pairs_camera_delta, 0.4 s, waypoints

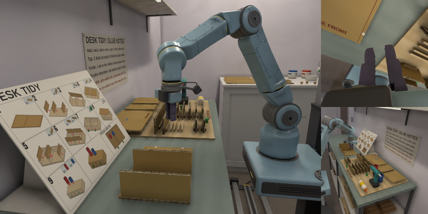R 39 33 757, 3 97 26, -52 -21 83, 15. Base. Camera 1205, -3 -96 -26

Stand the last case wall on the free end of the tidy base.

position x=-2 y=-28 z=+108 rotation rx=-0.5 ry=-24.5 rz=-6.6 | base forward=+0 left=+0 turn_left=+0.0
